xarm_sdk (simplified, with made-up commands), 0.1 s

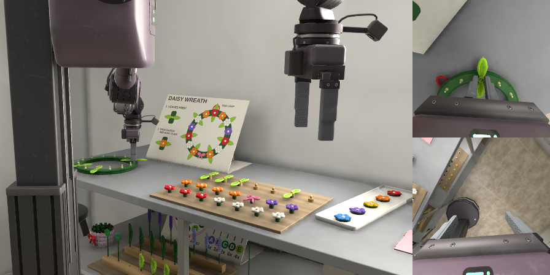R 393 -327 331, 0 0 -100, 0 -100 0, 110. L 24 721 37, 0 0 -100, 5 -100 0, 15. Base. Camera 176 -974 434, 8 98 -18, 100 -8 1
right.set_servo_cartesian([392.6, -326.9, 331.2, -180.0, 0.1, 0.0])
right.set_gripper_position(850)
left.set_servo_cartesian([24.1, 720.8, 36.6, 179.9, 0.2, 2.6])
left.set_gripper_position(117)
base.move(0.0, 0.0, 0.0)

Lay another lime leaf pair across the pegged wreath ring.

right.set_servo_cartesian([392.7, -327.0, 331.1, -180.0, 0.0, 0.0])
left.set_servo_cartesian([23.8, 720.5, 30.8, 179.9, 0.2, 2.6])
left.set_gripper_position(65)
